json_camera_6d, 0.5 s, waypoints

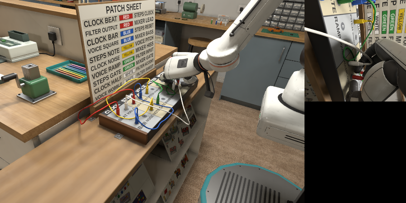R 109 -75 867, 13 27 95, -96 -19 18, 10, tips 24 44 155, 25 88 157, 9 62 105, -14 57 94, -30 56 84. Base. Camera 421, 6 -86 -51
{"arm": {"position": [0.109, -0.075, 0.867], "rotation": [-0.228, 0.946, -0.232, -0.965, -0.187, 0.185], "gripper": 0.010, "thumb": [0.024, 0.044, 0.155], "index": [0.025, 0.088, 0.157], "middle": [0.009, 0.062, 0.105], "ring": [-0.014, 0.057, 0.094], "little": [-0.030, 0.056, 0.084]}, "base": [0.000, 0.000, 0.000]}

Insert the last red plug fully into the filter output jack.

{"arm": {"position": [0.111, -0.097, 0.864], "rotation": [-0.229, 0.945, -0.232, -0.965, -0.188, 0.184], "gripper": 0.008, "thumb": [0.024, 0.046, 0.155], "index": [0.025, 0.088, 0.156], "middle": [0.009, 0.062, 0.106], "ring": [-0.014, 0.057, 0.094], "little": [-0.030, 0.056, 0.084]}, "base": [0.000, 0.000, 0.000]}
